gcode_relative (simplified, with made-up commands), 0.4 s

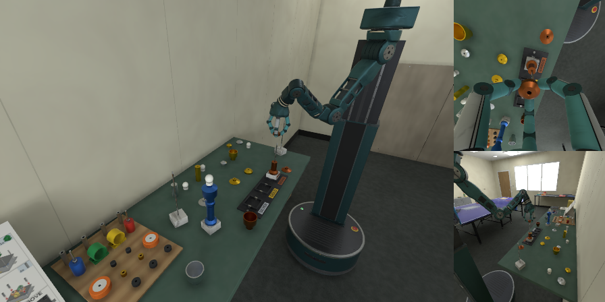R 395 -327 266, 1 0 -100, 28 96 0, 32, tips 0 -25 151, 21 12 151, -21 12 151. Base. Camera 1383 1 697, -75 -47 -47, -54 84 1

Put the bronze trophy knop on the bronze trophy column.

G91 G1 X27.0 Y17.2 Z-7.0 A0.0 B1.1 C8.8 S16.6
